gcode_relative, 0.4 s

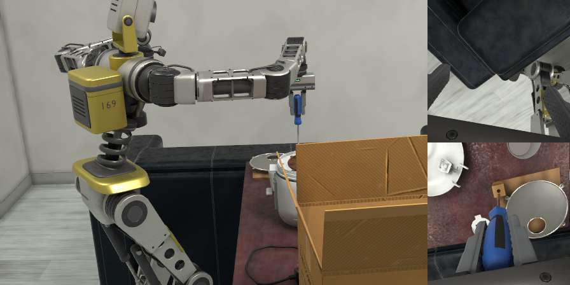R 535 -189 230, -2 -3 -100, -81 58 0, 24. L 288 391 241, 0 0 -100, 0 -100 0, 110. Base. Camera -701 -1684 817, 49 81 -33, 84 -54 -7

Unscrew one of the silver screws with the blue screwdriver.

T1 G91 G1 X-3.4 Y3.8 Z26.6 A1.3 B-0.9 C-1.0 S0.0
